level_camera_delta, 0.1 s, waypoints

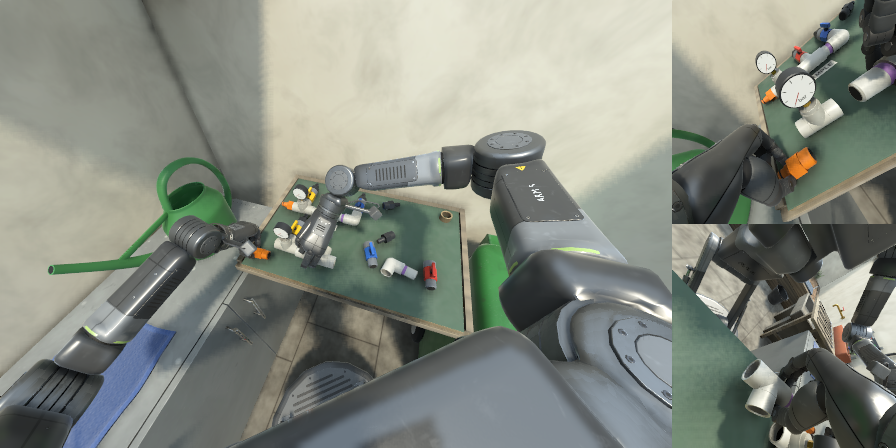R -65 520 327, -32 94 11, -32 0 -95, 28, tips 15 24 124, 23 67 126, 6 68 125, -10 43 56, -22 42 51. L -242 561 371, -1 100 0, -28 0 -96, 6, tips 15 -31 124, 16 -59 125, 6 -45 62, -10 -43 56, -22 -41 51. Base. Head -20 49. Camera 599, 0 76 65, 100 0 0

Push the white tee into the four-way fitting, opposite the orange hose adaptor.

R500516500500493500486t502514497i499492498m500494498r500500500l501499501 L500499500500501499494t502483494i503517494m500500500r500500500l500500500 B500500500 E501499
